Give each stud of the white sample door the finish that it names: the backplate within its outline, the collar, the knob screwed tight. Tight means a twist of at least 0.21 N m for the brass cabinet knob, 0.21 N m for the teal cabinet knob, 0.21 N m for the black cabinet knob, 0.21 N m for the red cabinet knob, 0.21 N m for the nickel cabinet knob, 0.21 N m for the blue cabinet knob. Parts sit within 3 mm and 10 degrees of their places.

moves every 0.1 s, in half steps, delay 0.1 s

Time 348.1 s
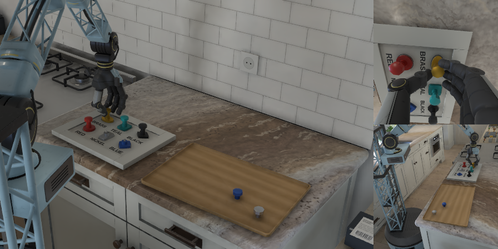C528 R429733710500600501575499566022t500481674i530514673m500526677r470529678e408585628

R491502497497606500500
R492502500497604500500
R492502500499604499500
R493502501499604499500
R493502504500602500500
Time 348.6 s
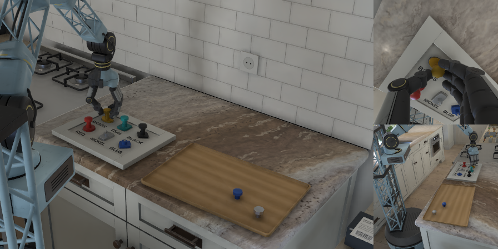C528 R426733711500600500598500480022t500481674i530514673m500526677r470529678e393588630

R494502506500602500500
R497502506500602500500
R497502506500600500500
R499502507500594500500
R500502506500584500500
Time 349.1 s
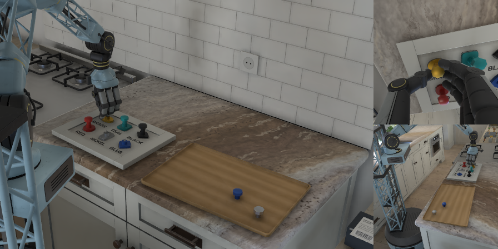C528 R425733713500600500547500412021t500481674i530514673m500526677r470529678e382594632

R500502506500570500500
R501502504501556501500
R501502501501540501500
R501502501501528499500
R500502500501516499500
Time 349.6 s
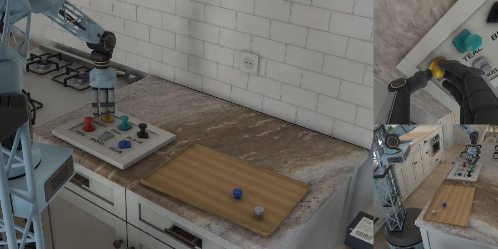C528 R425733714500600500505500400021t500481674i530513673m500526677r470529678e377598634

hold
hold
Rt500516493i500492497m500488497
R500500497500504500500t500503499i500499500m500498500
Rt500499500i500501500m500501500
Rr500501500
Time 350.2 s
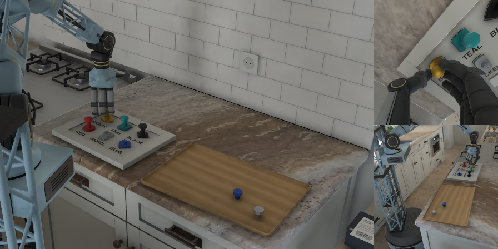C528 R426733714500600500503500400024t500480674i530513673m500527678r470529678e377598633

R499502496t500500499i500502500r500502500
Rt500500499m500501500r500503500
Rt500498500i500506501m500504500r500505500
Rt500489501i500515503m500507500r500507500
Rt500487501i500519504r500505500
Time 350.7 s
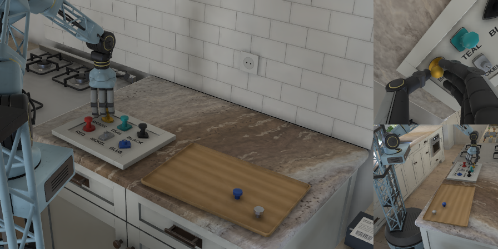C528 R426733713500600500501500400030t500477674i530517674m500530678r470533678e377597633

Rt500486501i500515504m500503500r500502500
R500498500t500494501i500507502m500499500r500499500
R500492500i500501501r500498500
R500484500r500497500
R500470500r500497500
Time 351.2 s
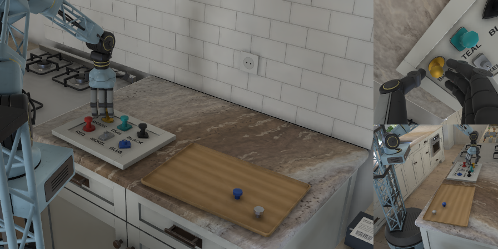C528 R425732713500600500501500400045t500464675i530533678m500533678r470535678e377597633

R503458500
R507460496500494500500
R514474486500488500500
R532488467499470501500
R553496446499452501500
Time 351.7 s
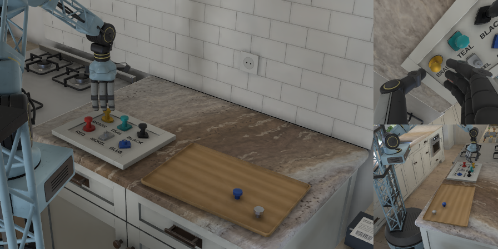C528 R427724711500600500507500400044t500465676i530532678m500533678r470532678e379590630

R573498428499436501500
R580500419497426500500
R582500416497422500500
R582500413497422500500
R585498413497422500500
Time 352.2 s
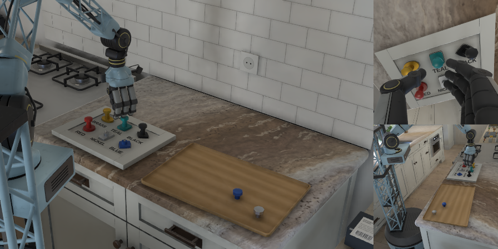C528 R446725692500600499563499422044t500465676i530532678m500533678r470532678e397577623

R587498411499420499500
R587500411499418499500
R587500409499418499500
R587500409497418500500
R585500413499422501500
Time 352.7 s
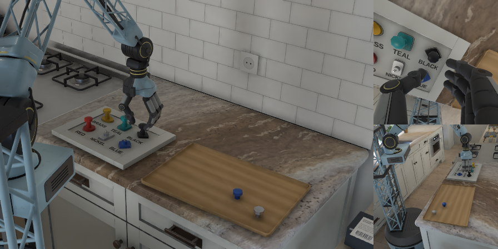C528 R469725670503600500599497483044t500465676i530532678m500533678r470532678e421567612

R581500417500424500500
R577500421500428500500
R573498423500430500500
R573500426500432500500
R571500427501434499500
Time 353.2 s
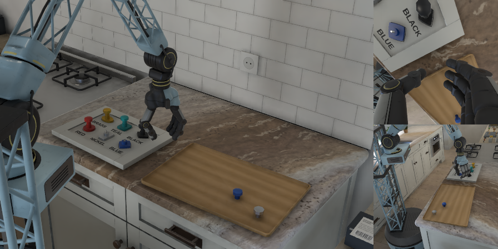C528 R489724649503600502588496547044t500465676i530532678m500533678r470532678e444562597

R570500429501436499500
R567500431500438500500
R567500431500438500500
R567500431501438501500
R566500433501438501500
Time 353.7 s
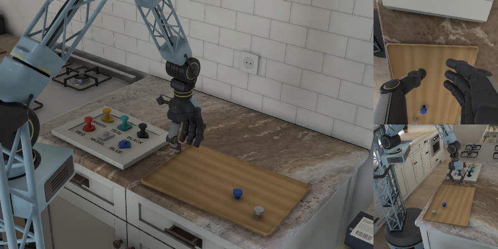C528 R507725632503600504548495587044t500465676i530532678m500533678r470532678e463561579

R566500433501440501500
R566500433503440500500
R567500431503438500500
R569500430503436500500
R570502429501436501500
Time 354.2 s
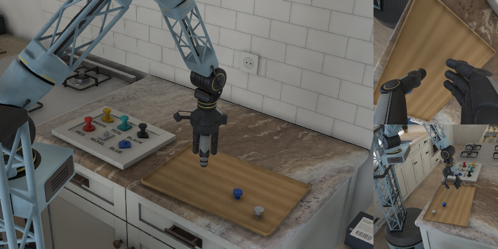C528 R524724614499600507495493600044t500465676i530532678m500533678r470532678e479563558

R573500426501434501500
R573502426501432501500
R571506430503436500500
R563516436501442501500
R545530454500458500500
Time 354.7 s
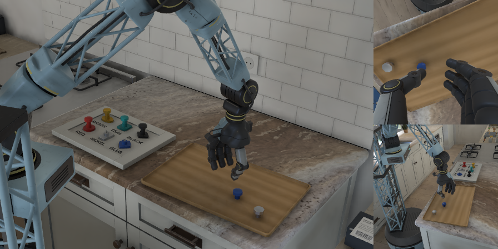C528 R542725596495600506441492581044t500465676i530532678m500533678r470532678e493571536

R525540474500476500500
R507536493500490500500
R501524499
hold
hold
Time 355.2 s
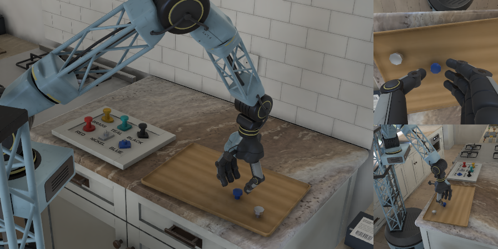C528 R547733591493600505429491570044t500465676i530532678m500533678r470532678e498578534

R499500501
hold
hold
hold
R500502500t500501500i500499500m500499500r500498500
R499506501t500500501i500500501m500501500r500499500
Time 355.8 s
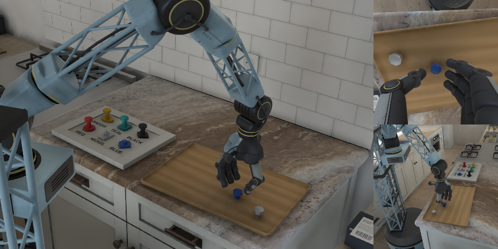C528 R547733591494600505429492570044t500465676i530532678m500533678r470532678e498578534

R499516501t500508498i500496499m500497499r500496499
R497524503t500501500i500499500m500499500r500499500
R497530500t500502500i500498500m500500501r500499500
R497528500t500510498i500494499m500495500r500494499
R500520500500500497500t500500501i500499500m500500501r500499500
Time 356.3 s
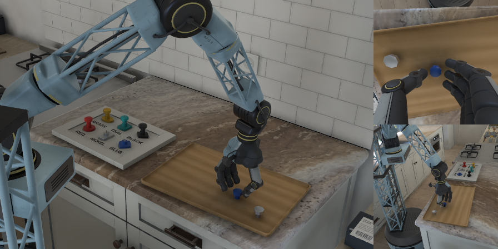C528 R547739591493600505429492570040t500468675i530530678m500532678r470530678e500581535

R500512500t500502500i500499500m500498500r500499500
Rt500496501i500502501r500502501
hold
hold
Rt500503500i500496500m500496500r500497500
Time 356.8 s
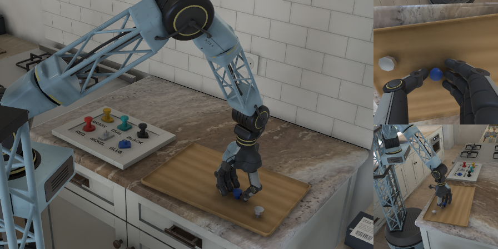C528 R547741591495600505429492570037t500469676i530529678m500530678r470529678e500582536

Rt500507500i500493500m500493500r500493500
Rt500511500i500490500m500490500r500490500
Rt500504500i500495500m500495500r500495500
Rt500499500i500494500m500500499r500494500
Rt500503498i500499499m500496498r500499499
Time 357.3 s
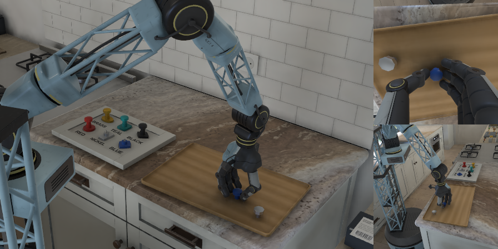C528 R547741591495600505429492570029t500474676i530520678m500526679r470521678e500582536

Rt500508498i500498499m500494498r500498499
Rt500512496i500497498m500492498r500497498
R500496500
R500492500i500497499m500490498r500497499
R500484500m500489497
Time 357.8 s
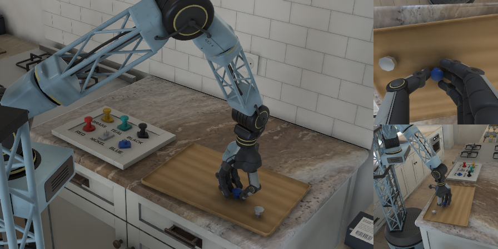C528 R547740591495600505429492570027t500477675i530517676m500527679r470517676e500581536

R500476500t500507498m500488497
R500470500t500507498
R500470500
R500476500
R500484500
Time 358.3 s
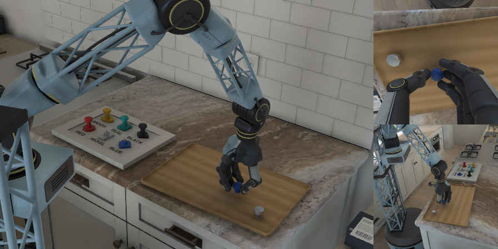C528 R547734591495600505429493570027t500477675i530516676m500527679r470516676e498577535

R500490500
hold
hold
hold
R493492507501494501500
R483480514501486501500
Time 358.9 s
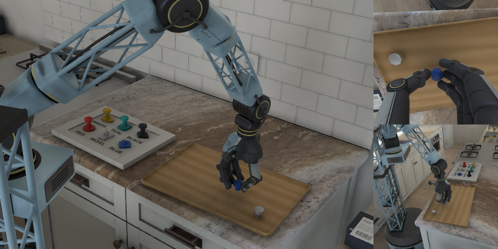C528 R546732592494600506428492569027t500477675i530516676m500527679r470516676e497576534

R459462530500470500500
R437450550500452500500
R412454570501434501500
R400470579501426501500e485486516
R393486583501420504500e493498527
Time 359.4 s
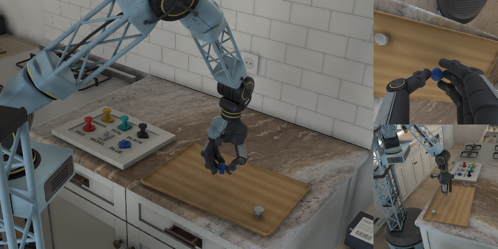C528 R529723605492600503405492531027t500477675i530516676m500527679r470516676e492570537

R392494585501418504500e498506537
R392498585500418503500e499510544
R392500585500420503500e499514550
R392500585501420504500e499516555
R392500585501420504500e498518559
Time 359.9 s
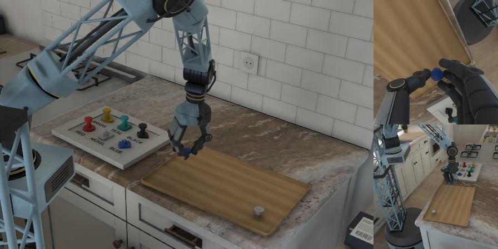C528 R501722626490599496409489460027t500477675i530516676m500527679r470516676e491572548

R392500585500420503500e496522564
R392498585500420503500e494526569
R391500583500420503500e491528575
R391498583501420501500m500487496e488530578
R391500583501422501500e484532582
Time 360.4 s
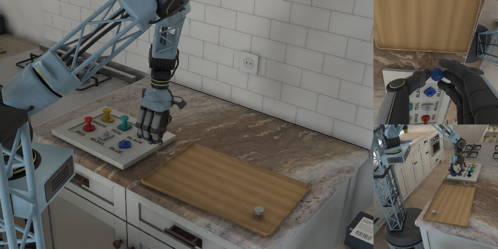C528 R473722647493599490458488410026t500477675i530516676m500527679r470516676e489579567

R393500583500422500500e480536584
R405504575499430501500
R419508560499442501500
R448516539500462500500
R471522522503478500500
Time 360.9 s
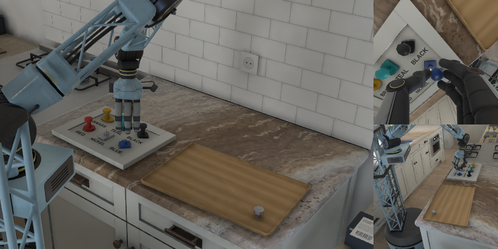C528 R451724664500599486513487402026t500477675i530516676m500527679r470516676e484587586

R489520509501492501500
R499514501
R500506500500500500500
hold
hold
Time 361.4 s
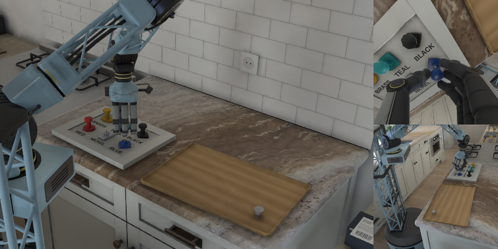C528 R450727665500599487517487402026t500477675i530516676m500527679r470516676e483590588

hold
hold
R499502499
R499506499
R499510499
R500512500
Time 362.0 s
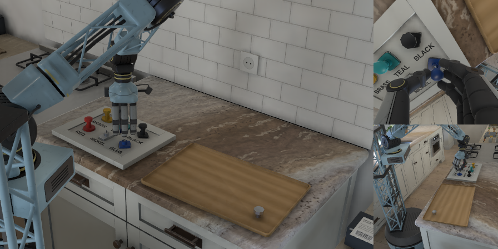C528 R450728665500599487517487402026t500477675i530516676m500527679r470516676e484590588

R500512500
R500510500501500499500
R500508500
R500508500
R500508500
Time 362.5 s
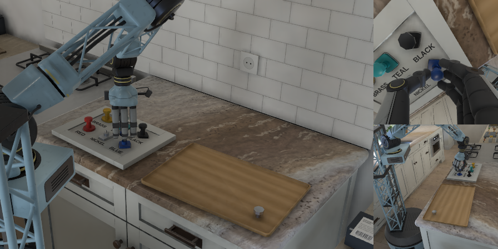C528 R450731665501599487517487402026t500477675i530516676m500527679r470516676e483591589

R500506500
hold
hold
hold
R499500499504506501500
R501498499508518500500
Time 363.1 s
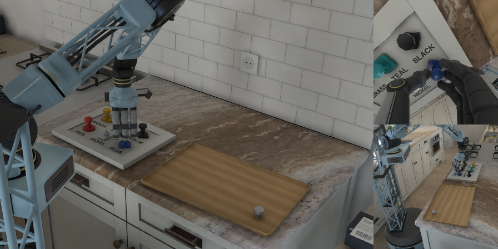C528 R450732665500599488516488402026t500477675i530516676m500527679r470516676e484591589

R503498497511536500500
R503500497513552498500
R503500497511568497500e483466492
R501498499510578496500
R501500499507586496500
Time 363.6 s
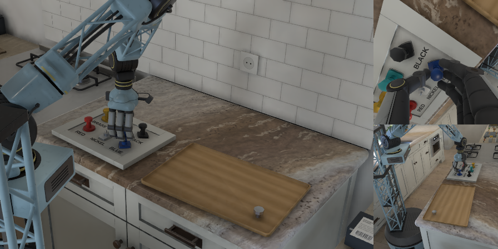C528 R450732665499600498467498406026t500476676i530516676m500526678r470516676e480584587

R501500499504594499500
R501500499501598499500
R503500497500600500500
R503500497499600499500e456474519
R503500497499602499500
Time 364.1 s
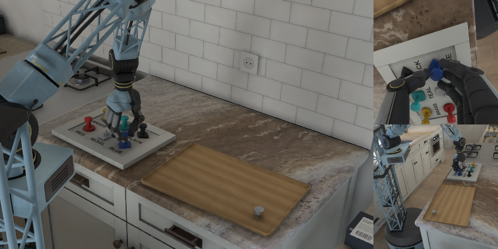C528 R451732664499600500407499463026t500476676i530516676m500526678r470516676e469575591

R503500497500602497500
R501500496500604497500
R501500496500606497500
R501500496500608500500
R499500496500610500500
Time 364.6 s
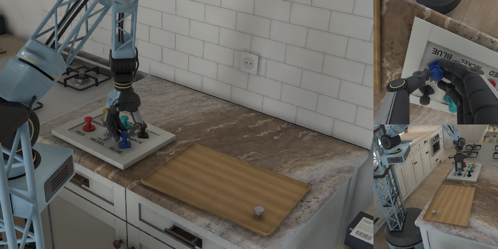C528 R451732664499600500415499553026t500476676i530516676m500526678r470516676e456569596

R499500496499612499500
R499500496499612499500
R497500497499612499500
R497500497499612499500
R497500497499612499500e447494523
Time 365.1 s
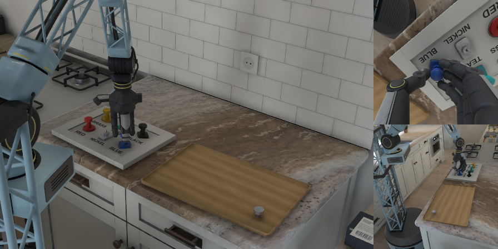C528 R450732663500600501498499600026t500477676i530516676m500526678r470516676e441565602

R497500497499612499500
R497500497497612500500
R496502499497612500500
R497502500499612499500
R497502500499612499500
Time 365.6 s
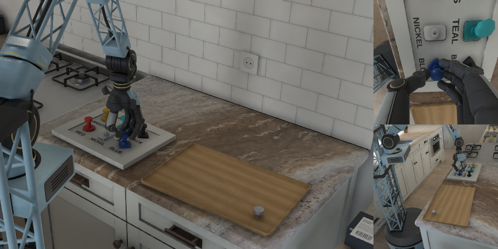C528 R449732664500600500583500556026t500476676i530516676m500526678r470516676e427565608

R497502500500612500500
R497502500500612500500
R499502501500612500500
R499502501499612499500
R499502501499612499500
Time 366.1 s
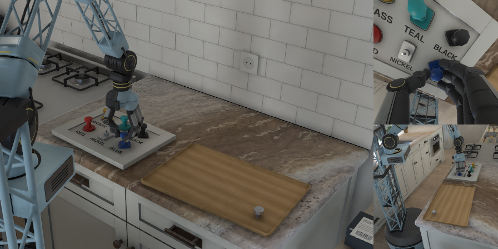C528 R449732665500600500592500460026t500476676i530516676m500526678r470516676e413567614

R501502501500612500500
R501502501500612500500
R501502501500612500500e451520519
R501502501500610500500
R503500500500608500500
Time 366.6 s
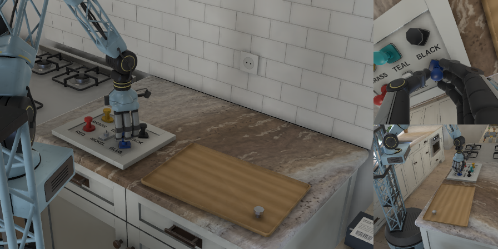C528 R450732665500600500516500401026t500476676i530516676m500526678r470516676e399571619

R503500500501604499500
R503500500500602497500
R503500500500600497500
R503500500500594500500
R501500499500578500500
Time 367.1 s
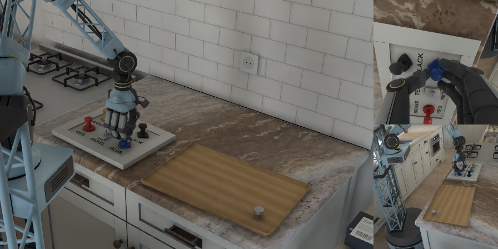C528 R450732665500600500433500426026t500476676i530516676m500526678r470516676e386578623

R501500499500554500500e458528515
R501500499501530499500e461526512
hold
hold
hold
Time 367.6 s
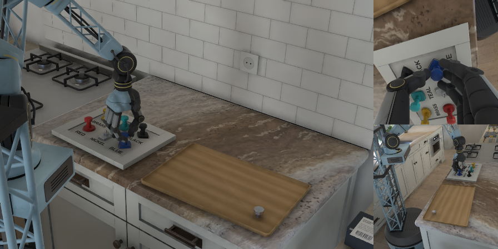C528 R450733664499600500416500446026t500477675i530516676m500526678r470516676e380582625

hold
R500498500500496500500t500506498m500490497
R499496499500490500500t500502499m500497499
R497496500500476500500t500499500m500501500
R496496499500460500500i500501500r500501500
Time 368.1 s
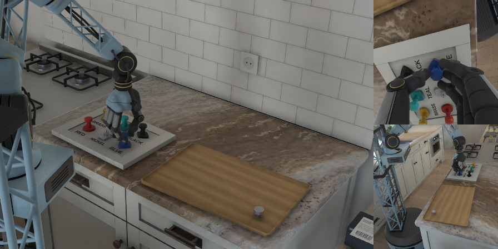C528 R450732664499600500420500440028t500475676i530516676m500527678r470516676e380581625

R497498500500436500500i500502500m500501500r500502500
R499500499500414500500t500500499m500501500
R497500500500402500500t500498499i500504500m500503500r500504500
R499498499500400500500t500494500i500509501m500505500r500509501
R499498499499400501500t500494500i500510501m500504500r500510501
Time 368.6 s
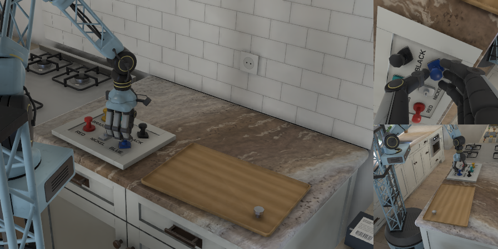C528 R450732664500600500481500402034t500472675i530520676m500530679r470520676e390575621

R499500499499398501500i500508501m500501499r500508501
R500500500499394501500t500498500i500505501m500499499r500505501
R499500499501392501500m500497500
R499498499501392501500t500501500
R500498497500392503500
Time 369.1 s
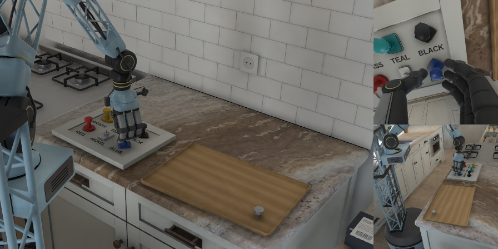C528 R449732664500600500568500427038t500468676i530528678m500530678r470528678e403569616

R500500497499390501500i500501500
R500500500500390500500
R500500500501390501500
R500500497500392503500
R503500497499392501500
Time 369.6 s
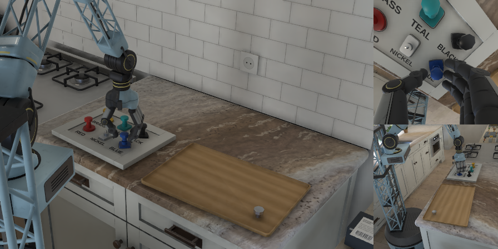C528 R449732664500600500599500516037t500469676i530529678m500529678r470528678e417566611

R501498499499392501500
R500498500500390500500
R501500499501390501500
R501502499500392503500
R501500499499392501500
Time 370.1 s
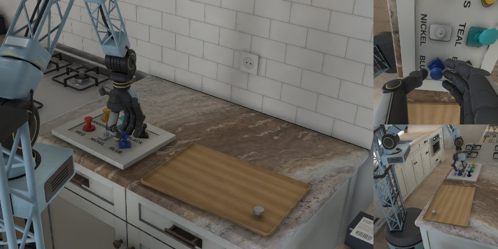C528 R450732664500600500542500591037t500469676i530529678m500529678r470528678e431565606

R503500500499392501500
R501500499501390501500
R503500500501390501500
R501500501500392500500
R500500503499392501500
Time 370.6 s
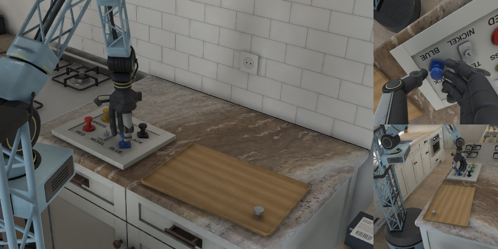C528 R450732664500600500448500586037t500469676i530529678m500529678r470528678e444566601

R499500501499392501500
R503500500501390501500
R500500500501390501500
R500500500500392500500
R499500501500392500500
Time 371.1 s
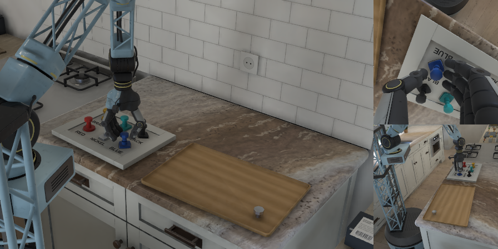C528 R450732664500600500400500505037t500469676i530529678m500529678r470528678e458570595

R499502501500392500500
R500500503500394503500
R500500500500396503500
R500500500500400500500
R499500499500400500500
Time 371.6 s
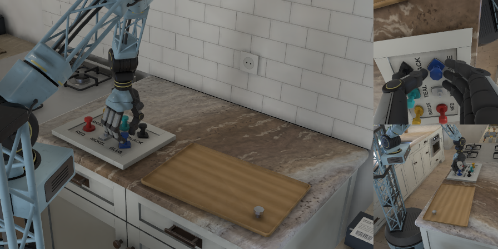C528 R450732664500600500437500423037t500469676i530529678m500529678r470528678e471577590

R497500500501400501500
R500500500501402501500
R500500500501406501500e544534481
R497500500500418500500
R500502500500440500500
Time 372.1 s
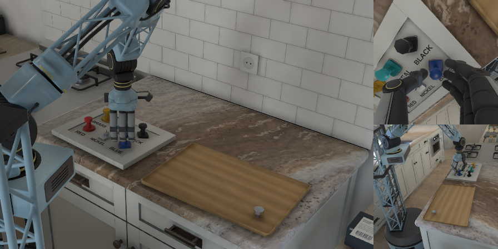C528 R450732664500600500515500401037t500469676i530529678m500529678r470528678e482584585

R500500500500464500500
R500500500500484500500
hold
hold
hold
Rt500502500i500498500m500497500r500498500
